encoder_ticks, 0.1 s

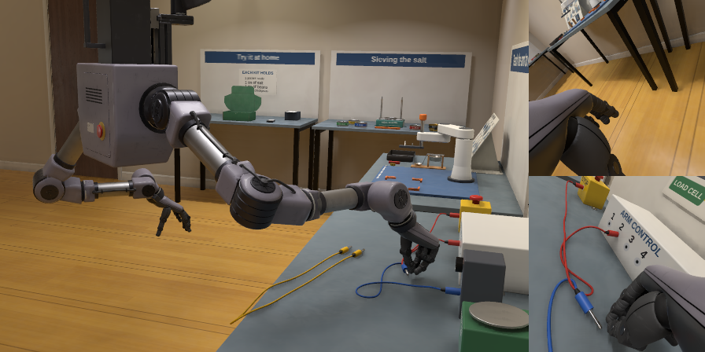R joints -2 62 91 55 -52 19, 484 -605 807, 2 8 -100, 97 -24 0, 0, tips 15 43 123, 21 52 125, 5 50 123, -12 43 57, -28 40 51. L joints -36 22 128 8 -54 16, 298 334 688, 0 0 -100, -100 1 0, 96, tips 15 12 123, 26 -105 124, 5 -106 125, -16 -106 122, -40 -102 103. Torso joints 356. Base. Camera -580 -1458 1301, 57 80 -20, 82 -58 2
2029,2749,3084,2674,1453,2263,0,15,43,123,21,52,125,5,50,123,-12,43,57,-28,40,51,1638,2300,3503,2142,1436,2230,96,15,12,123,26,-105,124,5,-106,125,-16,-106,122,-40,-102,103,356,0,0,2048

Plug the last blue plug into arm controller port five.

2032,2726,3121,2574,1412,2390,7,15,33,123,22,62,126,5,61,125,-12,41,61,-28,39,56,1637,2302,3503,2142,1436,2232,96,15,12,123,26,-105,124,5,-106,125,-16,-106,122,-40,-102,103,356,0,0,2048
